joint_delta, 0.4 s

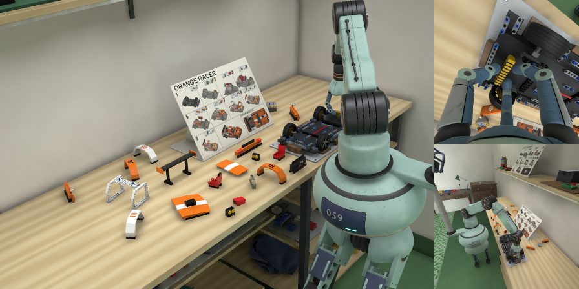R joints 143 60 79 5 44 -144, -529 -357 59, -5 -1 -100, 100 -6 -5, 24, tips 0 -21 146, 17 10 146, -17 10 146. Torso joints 261. Base. Camera 1217 626 928, -64 -62 -45, -67 74 -5

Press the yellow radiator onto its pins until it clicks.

R502479504497517502507t500500500i506502502m495500501 B500500500
